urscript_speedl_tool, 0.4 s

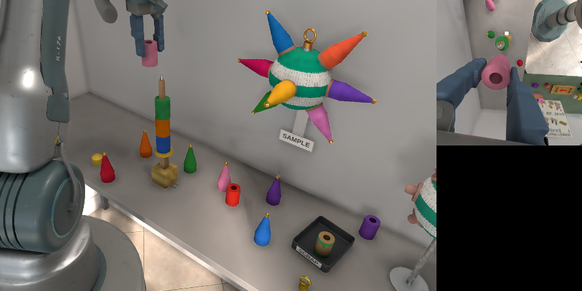R -190 330 915, -1 100 2, -75 1 -66, 43. Base. Camera 799, 4 57 82, 100 -7 0

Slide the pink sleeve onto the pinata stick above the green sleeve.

speedl(in_tool([0.076, -0.032, 0.001, 0.01, 0.02, -0.02]), a=5)
rq_move(145)
set_base([0.000, 0.000, 0.000])
